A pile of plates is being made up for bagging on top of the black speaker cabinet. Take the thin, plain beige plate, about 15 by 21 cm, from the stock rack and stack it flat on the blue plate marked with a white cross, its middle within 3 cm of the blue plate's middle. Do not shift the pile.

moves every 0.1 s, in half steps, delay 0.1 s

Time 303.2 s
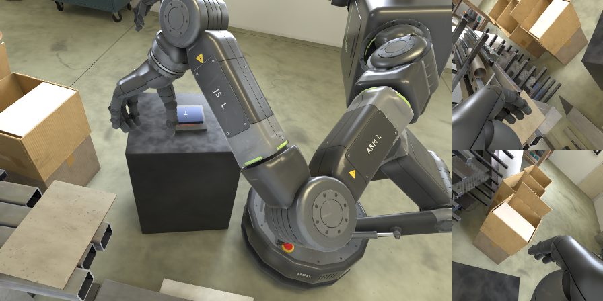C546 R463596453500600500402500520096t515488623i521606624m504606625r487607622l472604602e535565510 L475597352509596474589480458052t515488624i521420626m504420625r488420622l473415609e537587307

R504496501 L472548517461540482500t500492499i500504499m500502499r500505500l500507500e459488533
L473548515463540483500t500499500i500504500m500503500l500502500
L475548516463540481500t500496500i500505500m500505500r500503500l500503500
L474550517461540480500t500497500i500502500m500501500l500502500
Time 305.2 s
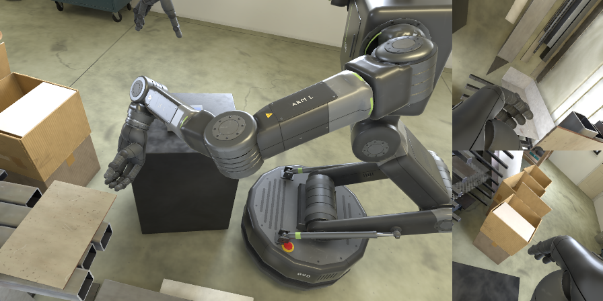C546 R463596453500600500402500519096t515488623i521606624m504606625r487607622l472604602e535565510 L449645356457516411493401486039t515481624i521426625m504426626r488425622l473423609e516594343

hold
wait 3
L504494501
hold
hold
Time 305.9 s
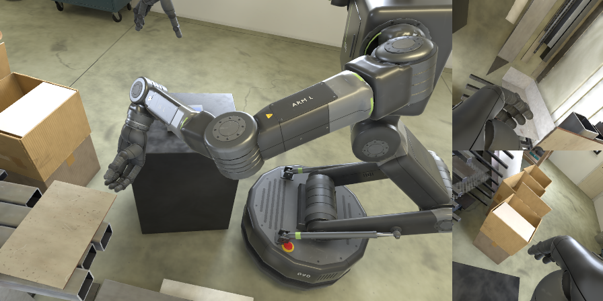C546 R463596453500600500402500520096t515488623i521606624m504606625r487607622l472604602e535565510 L450645356457516411493401486039t515481624i521426625m504426626r488425622l473423609e516594343

hold
L501498496496500501500
L498498491493500503500
L491500482489502506500
L487502471482502509500t500497500i500502500m500503500r500503500l500503500
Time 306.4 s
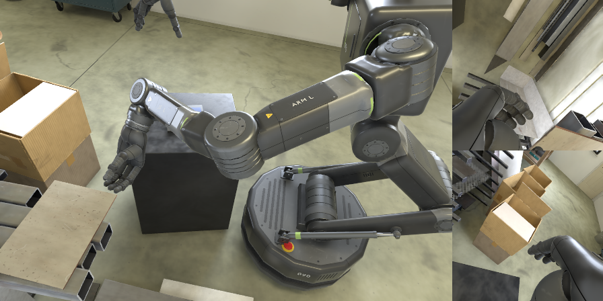C546 R463596453500600500402500520096t515488623i521606624m504606625r487607622l472604602e535565510 L449645355457512411495401489039t515481624i521426625m504426626r488425622l473423609e516594343

L485502462477500512500t500495500i500504500m500505500r500505500l500505500
L481502460475500512500t500495500i500504500m500506500r500505500l500505500
L481502460476502510500t500495500i500504500r500505500l500505500
L486502467480502508500i500501500m500501500r500503500l500503500
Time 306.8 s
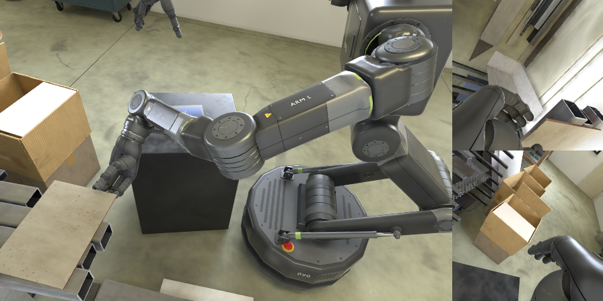C546 R463596453500600500402500520096t515488623i521606624m504606625r487607622l472604602e535565510 L445645346456494410502400506030t515476624i521430625m504431626r488430622l473428609e516596345

L490500476489500506500t501490498i500505499m500503499
L494498487t500499500i500501500m500501500
L499496494i500501500
Lm500499500
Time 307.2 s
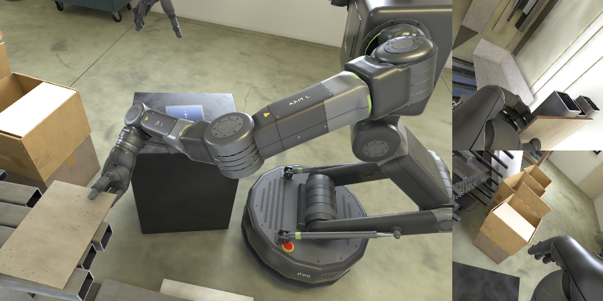C546 R463596453500600500402500519096t515488623i521606624m504606625r487607622l472604602e535565510 L442645342456486411506401513022t515471624i521433625m504433625r488432622l472430609e516596345

Lt500502500
Lt500498500i500501500m500503500r500503500l500503500
Lt500495500i500504500m500505500r500505500l500505500
Lm500505500r500505500l500505500
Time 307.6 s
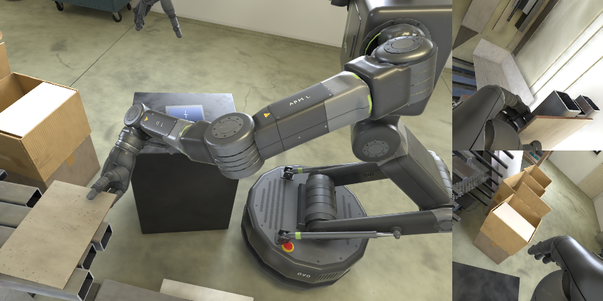C546 R463596453500600500402500519096t515488623i521606624m504606625r487607622l472604602e535565510 L443645341456486411506401513021t515471624i521434625m504435625r488435622l472433609e516596345

Lt500496500i500504500m500505500r500505500l500505500
Lt500496500i500504500m500505500r500505500l500505500
Lt500496500i500504500m500505500r500505500l500505500
Lt500496500i500504500m500505500r500505500l500505500
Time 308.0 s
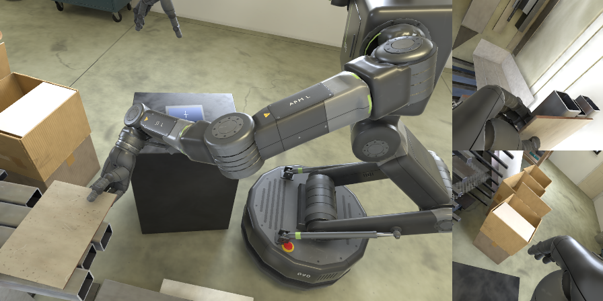C546 R463596453500600500402500520096t515488623i521606624m504606625r487607622l472604602e535565510 L443645341456486411506401513010t515466624i521439625m504442625r488441622l472439609e516596345

Lt500496500i500504500m500505500r500505500l500505500
Lt500496500i500504500m500505500r500505500l500505500
Lt500495500i500504500m500505500r500505500l500505500
Lt500500499i500504500m500500499
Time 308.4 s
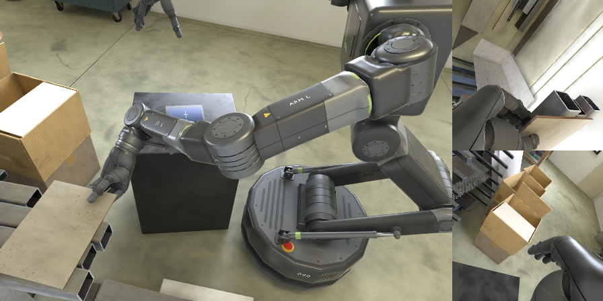C546 R463596453500600500402500520096t515488623i521606624m504606625r487607622l472604602e535565510 L443645342456486411506401513002t515463625i521444625m504446626r487447622l472446609e516596345

Lt500501499i500504500m500500499r500501499
Lt500496499i500502500m500502499r500502499l501501500
Lt501485496i500504498m500505499l501503500
Lt502475491i499509495m500508497r501503499
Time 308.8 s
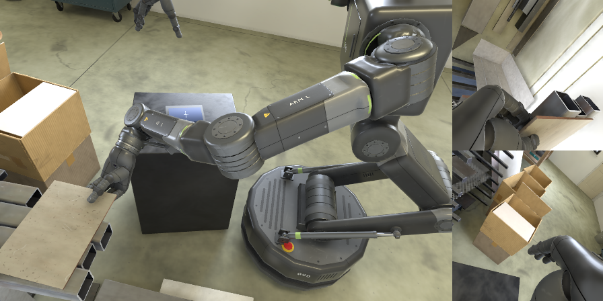C546 R463596453500600500402500520096t515488623i521606624m504606625r487607622l472604602e535565510 L443645341456486411505401513001t515462625i521447625m504447626r487447622l472448609e516596345

Lt504469485i499514493m501510495r501505498l500502500
Lt504470486l500502499
Li499513494
hold
Ll501501500
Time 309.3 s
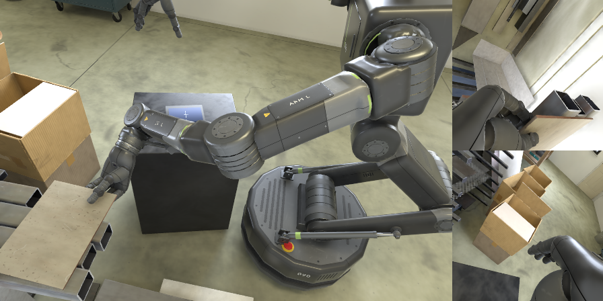C546 R463596453500600500402500520096t515488623i521606624m504606625r487607622l472604602e535565510 L443645341456486411505401513000t516461624i522447624m505447626r487448622l473450609e516596345

hold
L502496500
L502490500500500502500
L502482500497500504500
L502470500491500506500
L502460500486500508500e493486505
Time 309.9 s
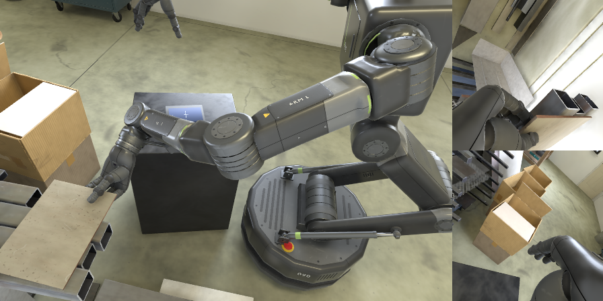C546 R463596453500600500402500519096t515488623i521606624m504606625r487607622l472604602e535565510 L443643341456483412506401516000t516460624i522447625m505447626r487448622l473450609e516596345

L502452500482500509500m500511494e491484506
L503446505478500510500
L509442516482502507500t502472487i498516493m500514493
L518440532489502504500
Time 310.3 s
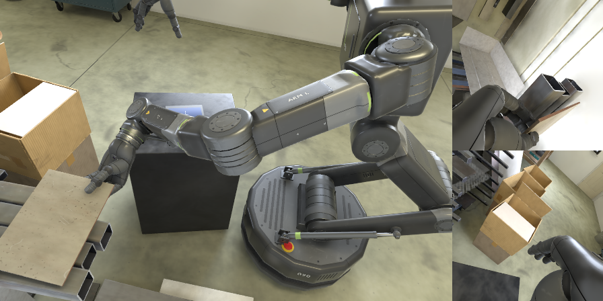C546 R463596453500600500402500520096t515488623i521606624m504606625r487607622l472604602e535565510 L443633343456472415510404526000t516460624i522445625m504445626r487448622l473451609e515592344

L530458555494506501500
L539478575494512501500
L548494589493520503500
L551498593495524505500
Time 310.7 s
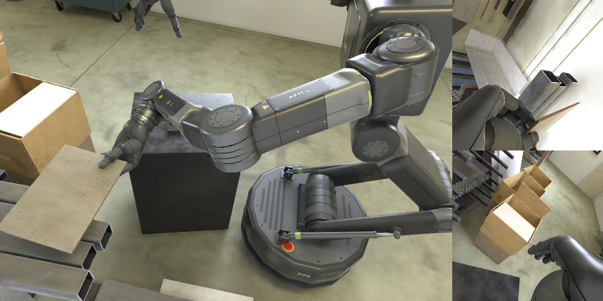C546 R463596453500600500402500520096t515488623i521606624m504606625r487607622l472604602e535565510 L450629358448471420512404527000t516460624i522445625m504445626r487448622l473451609e514592345

L553502594495526503500
L553504596495528503500e496512534
L551508593497530504500e495512536
L553512594500532502500e499516536
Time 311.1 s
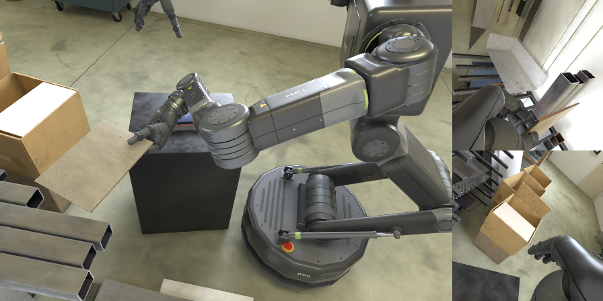C546 R463596453500600500402500519096t515488623i521606624m504606625r487607622l472604602e535565510 L461631378432472432517404523000t516460624i522445625m504445626r487448622l473451609e514594351

L554516592500534500500e501518535
L552518589500536500500t501473488m501515493e501518537
L552520589502536498500e501518539
L552520591503536496500e502518541
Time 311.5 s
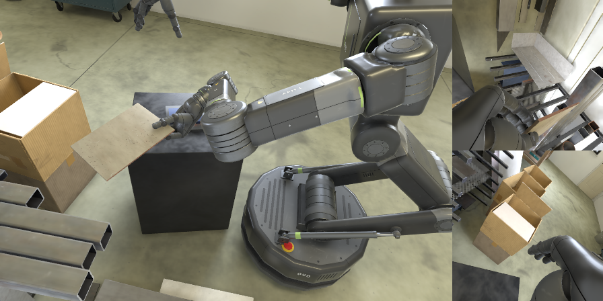C546 R463596453500600500402500519096t515488623i521606624m504606625r487607622l472604602e535565510 L472636399416477451518403515000t516460624i522445625m503445626r487448622l473451609e514598358

L550520589501536496500e504516544
L550520589500536498500e506516546
L550520591502534498500e507516550
L550520589503534496500e507516550
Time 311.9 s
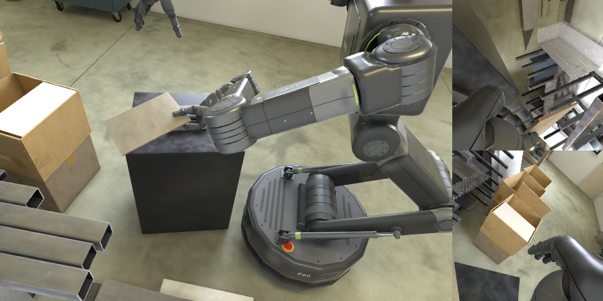C546 R463596453500600500402500519096t515488623i521606624m504606625r487607622l472604602e535565510 L482642419405483475515401508000t516460624i521445625m502445626r487448622l473451609e515602367

L550522589501532496500e508516552
L549522587500530498500t501474488m503515492e511516557
L547526586500526500500
L545534582500524500500
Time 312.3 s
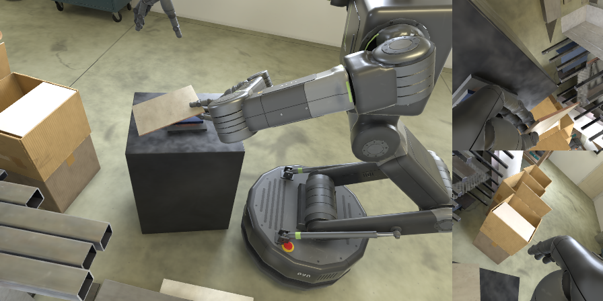C546 R463596453500600500402500520096t515488623i521606624m504606625r487607622l472604602e535565510 L492649439401489496511401505000t516460624i522445625m508444626r487448622l473451609e518605378

L541542573500520500500
L533542561500514502500
L524538545501508504500e534532537
L518532534e538538524
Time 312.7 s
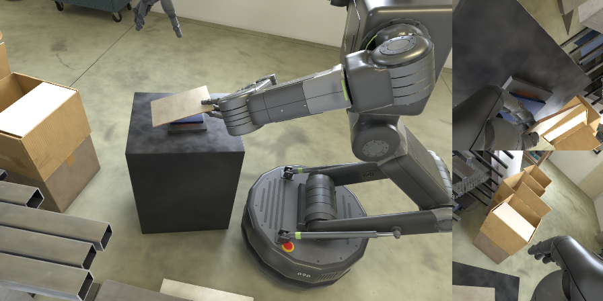C546 R463596453500600500402500520096t515488623i521606624m504606625r487607622l472604602e535565510 L499659453401491507509400504001t516460624i522445625m509444626r487448622l473451609e524611388

L512522521m496517491e532534512
L508512510e521524506
L504502503
hold
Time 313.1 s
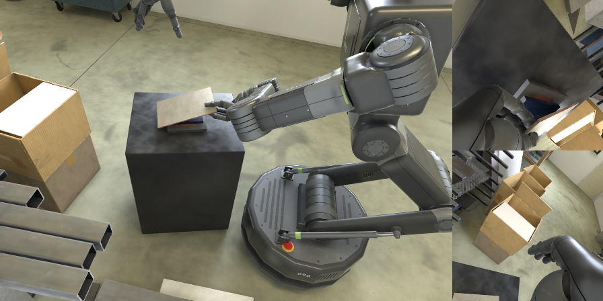C546 R463596453500600500402500520096t515488623i521606624m504606625r487607622l472604602e535565510 L501663456401491507509400504000t516460624i521445625m501446626r487449622l473451609e529617389

hold
L502494500501500506500
L502494498500500508500
L500494498
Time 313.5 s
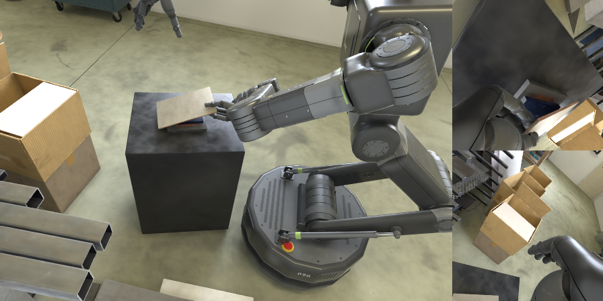C546 R463596453500600500402500519096t515488623i521606624m504606625r487607622l472604602e535565510 L501663456401491507509401504000t516460624i521445625m501446626r487449622l473451609e529617390

L500494498503500507500
hold
hold
L500494498501500506500t500474488m504517490
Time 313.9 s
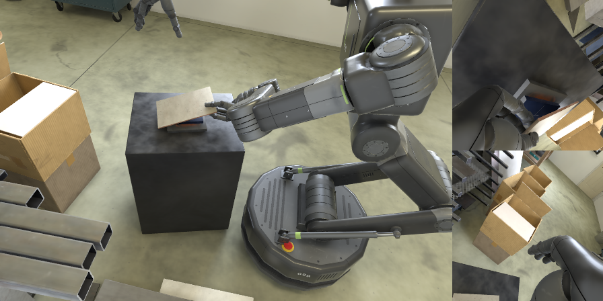C546 R463596453500600500402500519096t515488623i521606624m504606625r487607622l472604602e535565510 L501663456401490507510401503000t516460624i521445625m501446626r487449622l473451609e529617390

hold
L498498500
L496508501i498517493m500517491e510510500
L496514501499500506500e515516497
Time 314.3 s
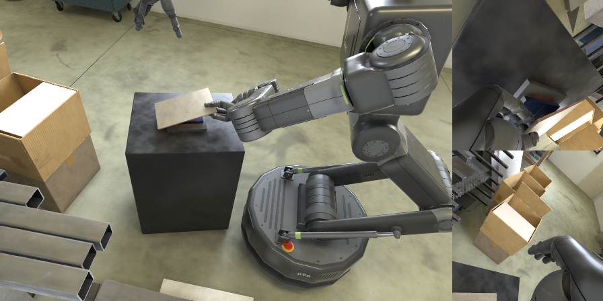C546 R463596453500600500402500520096t515488623i521606624m504606625r487607622l472604602e535565510 L501664457401490507511401503000t516460624i522445625m506445626r487448622l473451609e530618390

L498514500499500504500e517518497
L498510500500500500500e513514494
L502510498499500494500e510512492
L504508499499498485500e509512487
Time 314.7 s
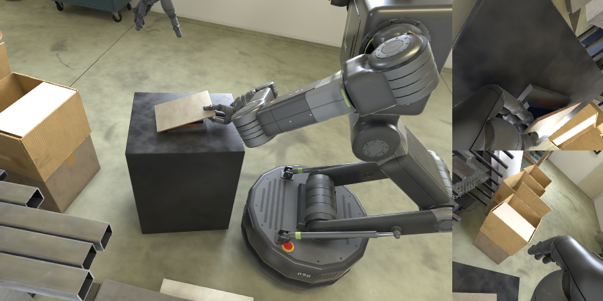C546 R463596453500600500402500519096t515488623i521606624m504606625r487607622l472604602e535565510 L500668457400493507507400505000t516460624i521445625m505446626r488449621l473451609e533621388

L506508499499498473500e509516483
L506508499497498463500t500486495i499508497m500507496r500501500e505512483
L504508499498498459500t501500500i500499500m500499500r500499500e499502485
L504508499499498461500t500501500i500498500m500498500l500499500
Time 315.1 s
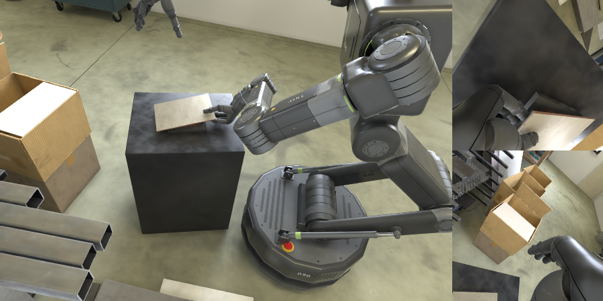C546 R463596453500600500402500520096t515488623i521606624m504606625r487607622l472604602e535565510 L501672457402519506481402507000t515461624i521445625m505447626r487448622l473450609e534623385

L502508498500498465500t500502500i500498500m500497500r500499499l500498500
L502508498502498468500t500502500i500497500m500497500r500498499l499498500
L500506500504500468500i500497500m500497500r500498500l499498500
L500506500504500470500t500508499i500493500m500492500r500489501l501491499
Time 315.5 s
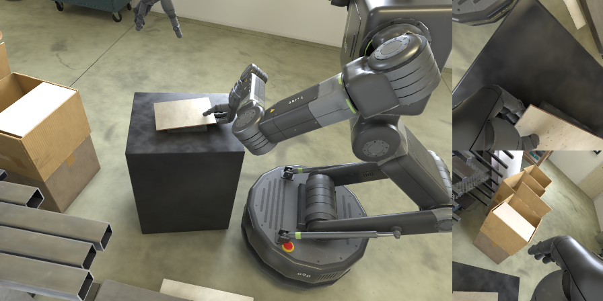C546 R463596453500600500402500519096t515488623i521606624m504606625r487607622l472604602e535565510 L501675457410542505458410507006t515464625i521442625m505443625r487445622l471444611e533622384

L500504498503500474500t500508499r500490500l502491498
L502506498504500480500m499492500l501491498
L504508499503500484500t500502500i500494501m499493500l501494498
L504508499502500488500i500492502m499492501l500497500
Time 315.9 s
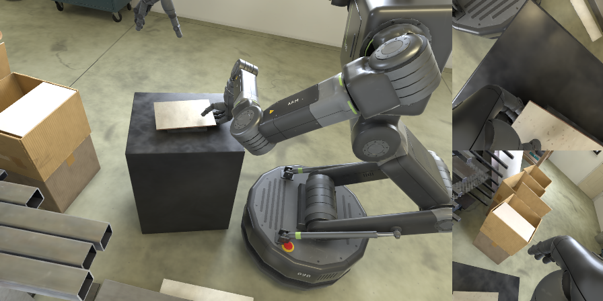C546 R463596453500600500402500519096t515488623i521606624m504606625r487607622l472604602e535565510 L501676457417556506444417505015t515471624i521442623m504441623r487435622l473432608e532621383

Lt500499501i501490503l500501501
Li501489503m499490503
L503506496500500498500i501487503m499489503l499502500
Li501486504m499489504
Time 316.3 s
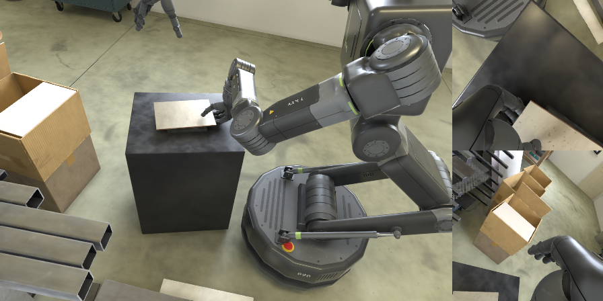C546 R463596453500600500402500520096t515488623i521606624m504606625r487607622l472604602e535565510 L501676457419558506442419504014t515471625i521442623m504440623r487435622l473433609e531621383

Li500485504m499489504
L505508497497498495500i500485504m499489504
L507508497497500485500i500484504
L511508496498500479500i501483504m499489503
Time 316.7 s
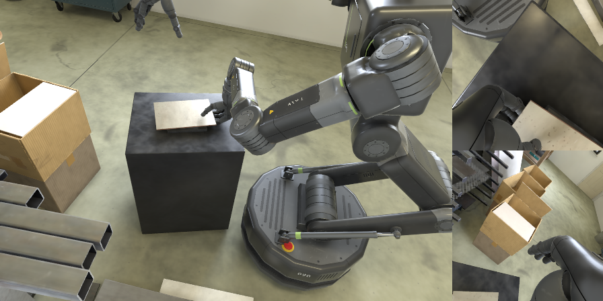C546 R463596453500600500402500520096t515488623i521606624m504606625r487607622l472604602e535565510 L501676457420560506440420504016t515470625i521441624m504437625r487435622l472433609e531621383

L515506495497500481500i500492501
L522504494497500483500i500496500
L527504495497500483500i500497500m500489503
L533504496499500485500i500499500
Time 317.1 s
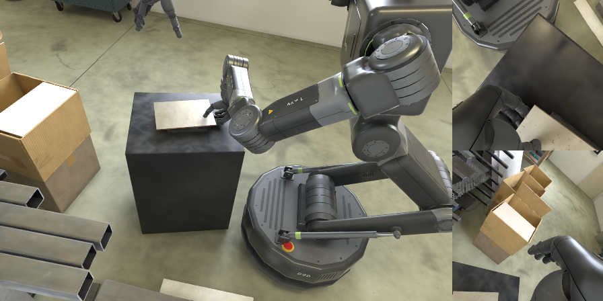C546 R463596453500600500402500519096t515488623i521606624m504606625r487607622l472604602e535565510 L505676456431572505428430505022t515471625i521431627m503435626r487435622l472433609e531621384

L538504495498500489500m500491502
L544500494497500493500t500505499i500495499m500486500r500495500l500495500
L550490493t500512499i501489498m500482499r500490500l500489500
L552476494t500517500i500488499m500477499r500486500l500485500
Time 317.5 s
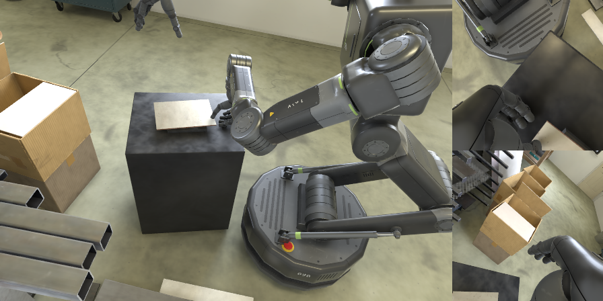C546 R463596453500600500402500519096t515488623i521606624m504606625r487607622l472604602e535565510 L514675456435576505424435505034t515476624i521426625m504426626r487430622l472428609e533623383

L550462493t500517500i500488500m501474497r500485500l500484500
L544452494t500510500m500491499r500488500
L538446495m500504500e485484503
L527448497m500510501e471470505
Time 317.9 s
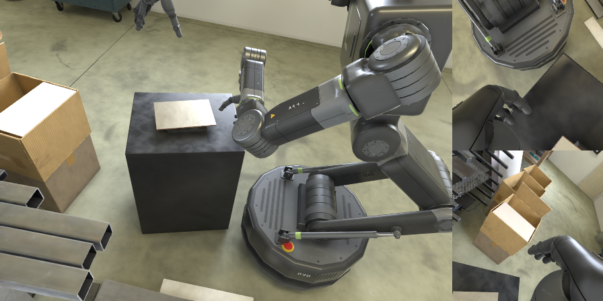C546 R463596453500600500402500519096t515488623i521606624m504606625r487607622l472604602e535565510 L523666455435575505425434506065t515491624i521415626m504408625r487414622l472412609e532622383

L516456499e467464504
L509470498e475472503
hold
L502496498
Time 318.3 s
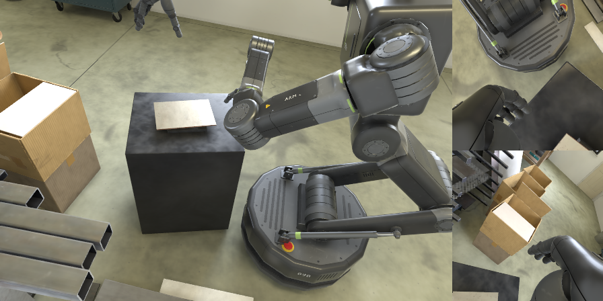C546 R463596453500600500402500520096t515488623i521606624m504606625r487607622l472604602e535565510 L525659455435575505425434506062t515492624i521415625m504414625r487414622l472412609e527617383

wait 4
L500500498
hold
hold
hold
